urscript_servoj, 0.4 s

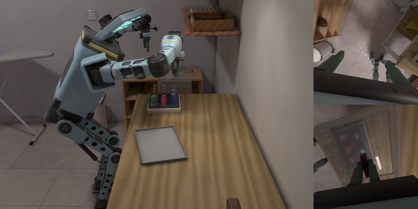R joints 134 36 -83 98 102 -103 -7, 513 -167 222, 1 0 -100, 95 -32 1, 15. L joints 136 66 -78 113 -74 110 -130, 437 345 245, 1 0 -100, 0 -100 0, 110. Torso joints 339. Base. Camera 37 -1865 828, 19 89 -42, 98 -22 -3
servoj([2.3375, 0.6269, -1.4417, 1.7122, 1.7773, -1.7905, -0.1279]) # right
rq_move(219) # right
servoj([2.3775, 1.1587, -1.3644, 1.9683, -1.2973, 1.9199, -2.2724]) # left
rq_move(0) # left
set_torso([0.339])
set_base([0.000, 0.000, 0.0000])

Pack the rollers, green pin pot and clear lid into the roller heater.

servoj([2.3376, 0.6700, -1.4228, 1.9603, 1.8383, -1.7549, 0.0191]) # right
rq_move(254) # right
servoj([2.3764, 1.1580, -1.3655, 1.9678, -1.2988, 1.9187, -2.2727]) # left
